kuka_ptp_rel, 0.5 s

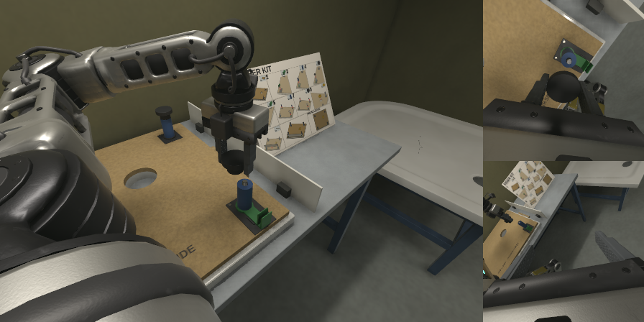R joints 92 108 -50 133 -45 67 1, 297 -258 1137, 52 62 -58, 63 -74 -22, 110. L joints 101 86 -86 128 -80 101 58, 309 339 957, 0 0 -100, 26 -97 0, 52. Torso joints 344. Base. Head 50 38. Camera 96 66 1230, 51 60 -62, 77 -64 0

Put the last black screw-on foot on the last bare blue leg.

L: PTP_REL {A1 -1.70, A2 -1.15, A3 -0.89, A4 -1.29, A5 -1.85, A6 -1.92, A7 6.49}
L: GRIP(42.0)
SET_base({forward -0.3, left 0.0, turn_left 0.00})
